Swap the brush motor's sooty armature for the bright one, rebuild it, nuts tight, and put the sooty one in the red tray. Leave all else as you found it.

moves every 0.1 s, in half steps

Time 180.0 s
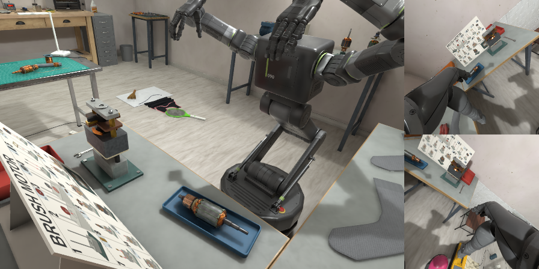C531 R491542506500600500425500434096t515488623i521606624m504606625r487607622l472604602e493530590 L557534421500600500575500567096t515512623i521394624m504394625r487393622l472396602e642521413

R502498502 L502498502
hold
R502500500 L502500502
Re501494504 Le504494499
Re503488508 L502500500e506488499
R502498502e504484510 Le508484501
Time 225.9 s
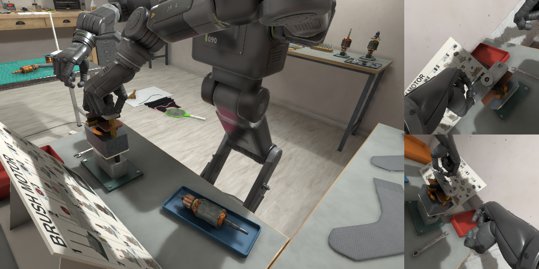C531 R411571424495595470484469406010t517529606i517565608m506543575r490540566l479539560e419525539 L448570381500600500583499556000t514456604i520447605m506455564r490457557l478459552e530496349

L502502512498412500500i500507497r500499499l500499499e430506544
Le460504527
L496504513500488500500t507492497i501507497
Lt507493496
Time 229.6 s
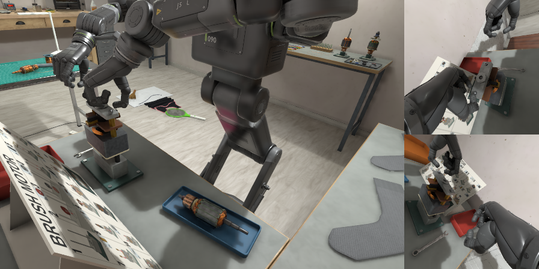C531 R410571424495595469484469406010t517529606i517565608m506543575r490540566l479539560e419525539 L448566383500600500600500506008t518469607i518436608m506456574r490460566l479461560e538497345

L502496500500532500500e508500497
L502496502500532500500
L502496500500532500500
L502498500502532500500
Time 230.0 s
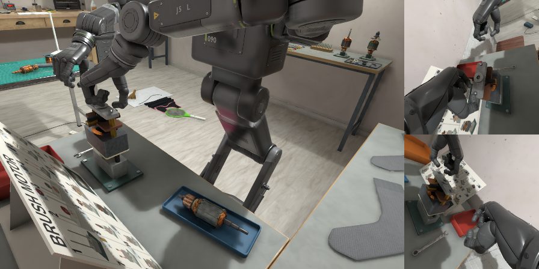C531 R410571424495595469484469406010t517529606i517565608m506543575r490540566l479539560e419525539 L448566384500600500599500484008t518469607i518436608m506456574r490460566l479461560e540497344

L502498500500532502500
L502498502500534502500
L502498500500534500500
L502498500500532500500
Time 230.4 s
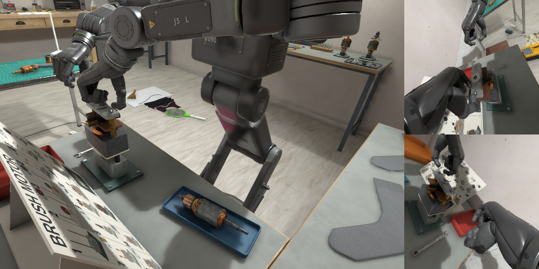C531 R410571424495595470484469406010t517529606i517565608m506543575r490540566l479539560e419525539 L448566384500600500592500460008t518469607i518436608m506456574r490460566l479461560e540502343

L504498501500532500500e494524499
L504498501500532500500
L504498501500532500500
L502498502500532502500
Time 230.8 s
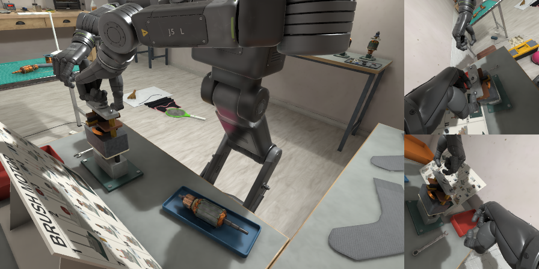C531 R410571424495595469484469406010t517529606i517565608m506543575r490540566l479539560e419525539 L448566384500600500581500442008t518469607i518436608m506456574r490460566l479461560e539507343

L502500502500534500500
L502500500500534500500
L502500500500532500500e483516507
L504500499500532500500
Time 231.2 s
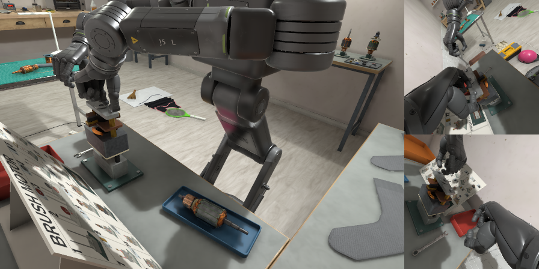C531 R410571424495595469484469406010t517529606i517565608m506543575r490540566l479539560e419525539 L448566384500600501568500427008t518469607i518436608m506456574r490460566l479461560e536512344

L504498501500532500500
L504498501500532500500
L502498502500532500500
L502498502500532500500
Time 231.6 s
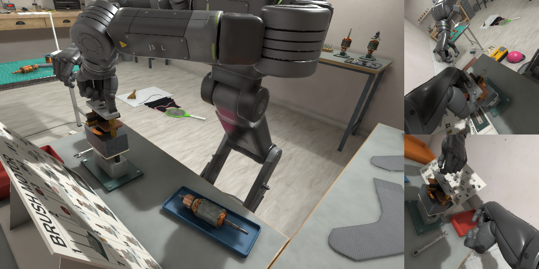C531 R410571424495595469484469406010t517529606i517565608m506543575r490540566l479539560e419525539 L448566384500600501549500413008t518469607i518436608m506456574r490460566l479461560e532515345

L502500502500532502500
L504500501500532500500e474504514
L504498499500532500500
L502498500498532500500
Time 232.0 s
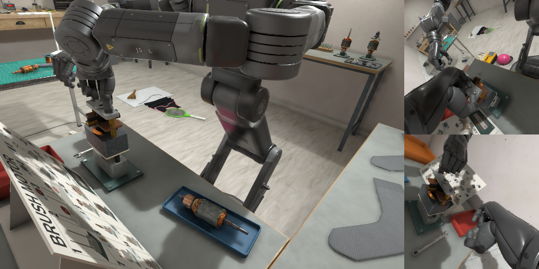C531 R410571424495595470484469406010t517529606i517565608m506543575r490540566l479539560e419525539 L448566384500600501528501404008t518469607i518436608m506456574r490460566l479461560e527516348

L502498502500532500500
L502500502500532500500
L504500501500532500500
L504500501500532500500
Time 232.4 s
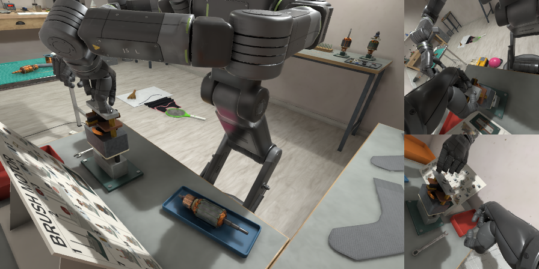C531 R410571424495595469484469406010t517529606i517565608m506543575r490540566l479539560e419525539 L448567384500600501507501400008t518469607i518436608m506456574r490460566l479461560e522518352

L504498501500532500500
L502498500498530500500e469492523
L502498502498522500500
L502498500500512500500
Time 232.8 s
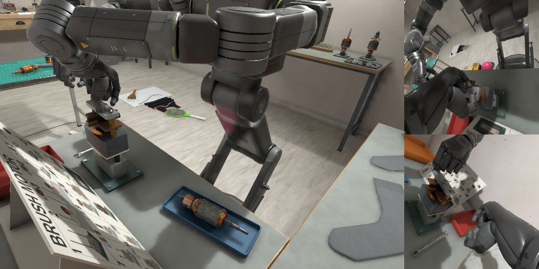C531 R410571424495595469484469406010t517529606i517565608m506543575r490540566l479539560e419525539 L448567385500600500489500401008t518469607i518436608m506456574r490460566l479461560e517517355

hold
L504498499500500500500
hold
hold
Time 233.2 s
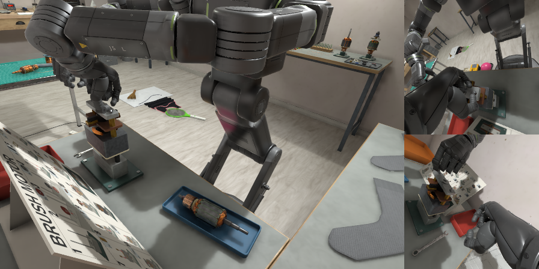C531 R410571424495595470484469406010t517529606i517565608m506543575r490540566l479539560e419525539 L448567385500600500486500401008t518469607i518436608m506456574r490460566l479461560e516517356

hold
L502498500
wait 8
L504506499
L502514502
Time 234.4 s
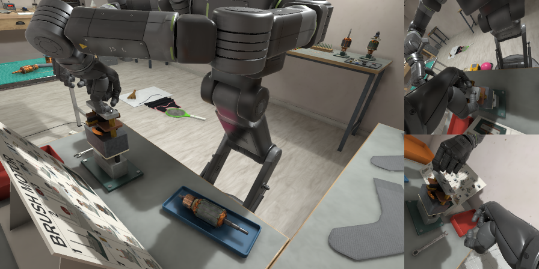C531 R410571424495595469484469406010t517529606i517565608m506543575r490540566l479539560e419525539 L448568385500600500486500401008t518469607i518436608m506456574r490460566l479461560e516517356

L502518502
L502514500
hold
hold
Lt500498500i500503500
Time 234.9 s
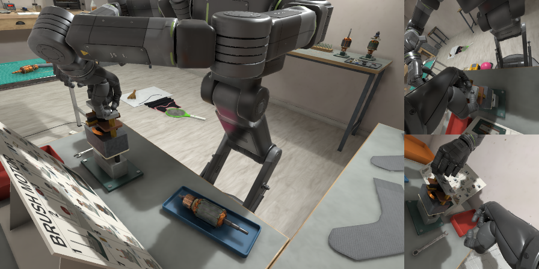C531 R410571424495595469484469406010t517529606i517565608m506543575r490540566l479539560e419525539 L448570385500600500486500401008t518469607i518437608m506456574r490460566l479461560e516519356

Lt500496500i500505500
Lt500496500
Lt500497500i499500500
Lt500501499i500501499
Lt501498498i501504498m500500498r500500498l500499498
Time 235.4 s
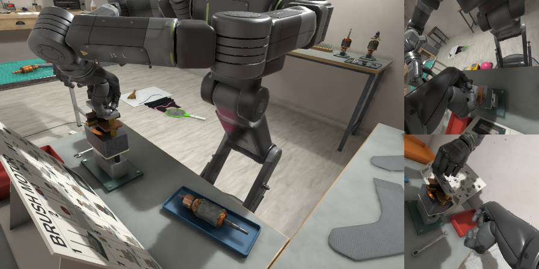C531 R410571424495595470484469406010t517529606i517565608m506543575r490540566l479539560e419525539 L448570385500600500486500401003t518466606i518440607m506456574r490460566l479461560e516519356

Lt501494497i502507497m500500497r500500497l501500497
Lt501493497i501507497m500500497
Lt501492497i501507497m500500497r500500497l501500497
Lm500500497r500500497
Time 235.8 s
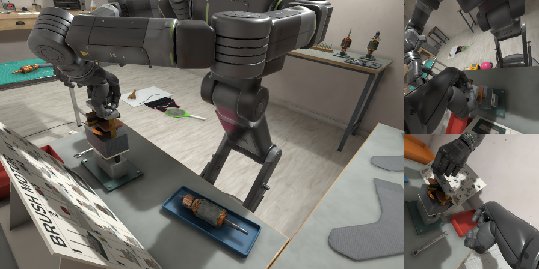C531 R410571424495595469484469406010t517529606i517565608m506543575r490540566l479539560e419525539 L448570385500600500486500401000t518465605i519443606m506456571r490460563l479461557e516519356

Li501508497m500500497l500500497
Lm500500497r500500497l500500498
L504500501500494500500m500500497l500500498
L502500500500460500500
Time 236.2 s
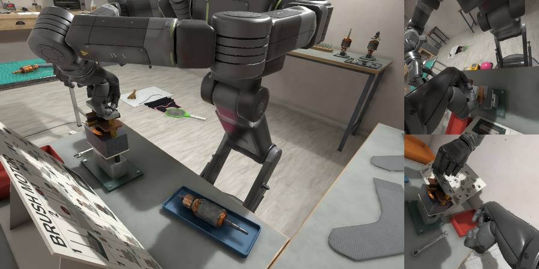C531 R410571424495595469484469406010t517529606i517565608m506543575r490540566l479539560e419525539 L448570385500600500487500401000t518465606i519444607m506456567r490460560l479461554e517519356

L502500498500420500500t501492496m500500497r500499497l500499498e565496451
L504500497500392502500
L504500497500388502500e585472448
L504500497500394502500m500499498r499499499l500499499
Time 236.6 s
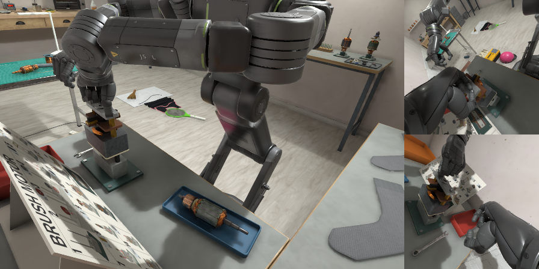C531 R410571424495595469484469406010t517529606i517565608m506543575r490540566l479539560e419525539 L447570384500600500546500411000t517465606i519444607m506456564r490459557l479460552e531517346

Re500500498 L504500497500402500500e553432477
L504500497500412500500
L504500499500422500500r500498499l500499499
L504500499500430502500e504422512
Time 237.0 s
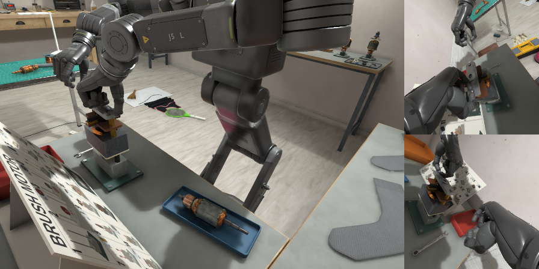C531 R410571424495595469484469406010t517529606i517565608m506543575r490540566l479539560e419525539 L447570383500600500588499453000t517465606i519444607m506455563r490458556l478459551e538503344

L506500501500432500500e496444513
L506502501500428500500e496494503
L504502501500424500500e493538495
L506500499500418500500e483558497
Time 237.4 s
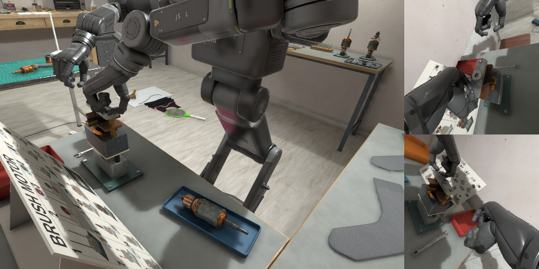C531 R410571424495595470484469406010t517529606i517565608m506543575r490540566l479539560e419525539 L448570383500600500600500499000t517465605i519444607m506455563r490457556l478458550e538500344

L506500499500406500500
L504500501500394500500
L504500501498386500500
L504500501498384500500e413502552
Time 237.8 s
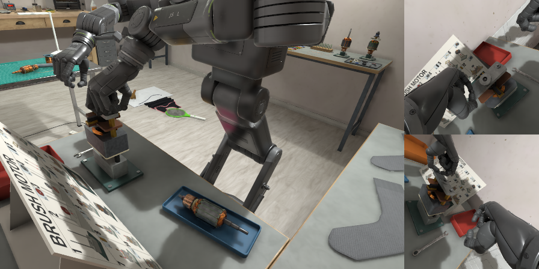C531 R410571424495595469484469406010t517529606i517565608m506543575r490540566l479539560e419525539 L449570383500600501579500562000t517465605i519444607m506455563r490457556l478458550e528505348

L504500501498386498500
L504500501500388498500e415502566
L504500501500386498500e425506565
L504500501500386498500e432498568
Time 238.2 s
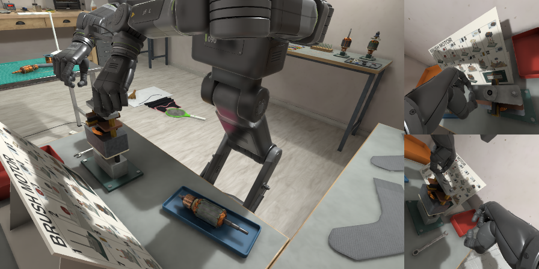C531 R410571424495595469484469406010t517529606i517565608m506543575r490540566l479539560e419525539 L449570384499600500515500599000t517465605i519444607m506455563r490457556l478458550e513506359

L503500504500384498500
L503500504500386498500
L502500502500386498500e454518556
Re500496502 L500500502502400500500e464496552
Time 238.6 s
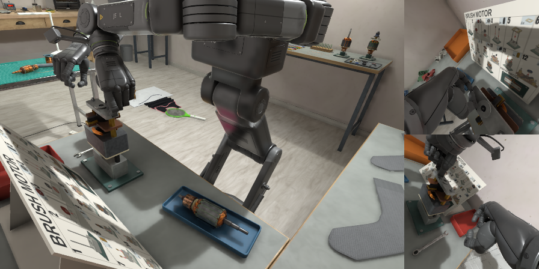C531 R410571424495595469484469406010t517529606i517565608m506543575r490540566l479539560e419525539 L449570384500600499450500587000t517465605i519444607m506455563r490457556l478458550e503509370

L502500502500438500500
L502500500502474500500t503491497i502508496
L504498499
hold
